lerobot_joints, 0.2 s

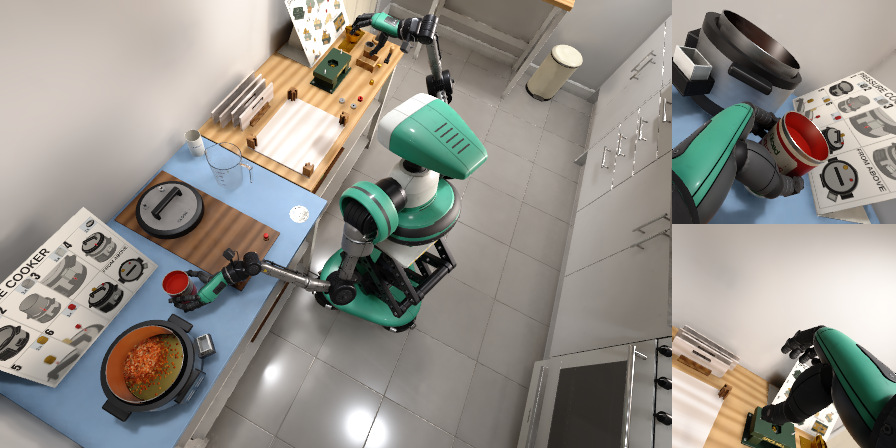R joints 105 42 -30 112 65 -95 33, 519 -146 1226, 47 18 -86, 81 31 50, 77, tips 15 1 124, 21 92 126, 4 93 125, -13 93 121, -27 93 108. L joints -8 21 63 118 -8 -55 117, 297 757 902, 76 58 -28, 61 -80 -1, 70, tips 14 -8 125, 20 -95 127, 4 -91 125, -12 -91 121, -29 -106 101. Torso joints 140. Base. Camera -160 721 1986, 26 -39 -88, -66 -74 13
{"right_j1.pos": 105.2, "right_j2.pos": 42.5, "right_j3.pos": -29.9, "right_j4.pos": 112.1, "right_j5.pos": 65.2, "right_j6.pos": -94.9, "right_j7.pos": 32.9, "right_grip.pos": 80, "right_thumb_x.pos": 14.6, "right_thumb_y.pos": 1.0, "right_thumb_z.pos": 124.5, "right_index_x.pos": 21.2, "right_index_y.pos": 92.4, "right_index_z.pos": 125.5, "right_middle_x.pos": 4.4, "right_middle_y.pos": 92.7, "right_middle_z.pos": 125.5, "right_ring_x.pos": -12.6, "right_ring_y.pos": 92.7, "right_ring_z.pos": 121.5, "right_little_x.pos": -27.5, "right_little_y.pos": 92.7, "right_little_z.pos": 107.9, "left_j1.pos": -7.5, "left_j2.pos": 21.4, "left_j3.pos": 62.7, "left_j4.pos": 117.9, "left_j5.pos": -7.8, "left_j6.pos": -54.7, "left_j7.pos": 116.7, "left_grip.pos": 73, "left_thumb_x.pos": 13.9, "left_thumb_y.pos": -7.9, "left_thumb_z.pos": 124.5, "left_index_x.pos": 20.3, "left_index_y.pos": -95.0, "left_index_z.pos": 127.2, "left_middle_x.pos": 3.8, "left_middle_y.pos": -90.7, "left_middle_z.pos": 125.4, "left_ring_x.pos": -12.5, "left_ring_y.pos": -91.4, "left_ring_z.pos": 121.3, "left_little_x.pos": -28.5, "left_little_y.pos": -106.5, "left_little_z.pos": 100.9, "t1.pos": 139.7, "forward.pos": 0.0, "left.pos": 0.0, "turn_left.pos": 0.0}

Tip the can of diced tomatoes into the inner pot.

{"right_j1.pos": 104.8, "right_j2.pos": 42.7, "right_j3.pos": -29.8, "right_j4.pos": 112.3, "right_j5.pos": 65.2, "right_j6.pos": -94.6, "right_j7.pos": 32.9, "right_grip.pos": 79, "right_thumb_x.pos": 14.7, "right_thumb_y.pos": 1.1, "right_thumb_z.pos": 124.5, "right_index_x.pos": 21.2, "right_index_y.pos": 92.1, "right_index_z.pos": 125.5, "right_middle_x.pos": 4.4, "right_middle_y.pos": 92.7, "right_middle_z.pos": 125.5, "right_ring_x.pos": -12.5, "right_ring_y.pos": 92.1, "right_ring_z.pos": 122.0, "right_little_x.pos": -27.6, "right_little_y.pos": 94.1, "right_little_z.pos": 107.8, "left_j1.pos": -5.7, "left_j2.pos": 29.5, "left_j3.pos": 64.2, "left_j4.pos": 120.2, "left_j5.pos": -9.8, "left_j6.pos": -68.6, "left_j7.pos": 114.1, "left_grip.pos": 57, "left_thumb_x.pos": 16.5, "left_thumb_y.pos": -29.0, "left_thumb_z.pos": 122.1, "left_index_x.pos": 20.7, "left_index_y.pos": -91.2, "left_index_z.pos": 127.7, "left_middle_x.pos": 4.2, "left_middle_y.pos": -82.0, "left_middle_z.pos": 125.0, "left_ring_x.pos": -12.5, "left_ring_y.pos": -91.0, "left_ring_z.pos": 121.3, "left_little_x.pos": -28.6, "left_little_y.pos": -105.7, "left_little_z.pos": 101.7, "t1.pos": 140.9, "forward.pos": 0.0, "left.pos": 0.0, "turn_left.pos": 0.0}
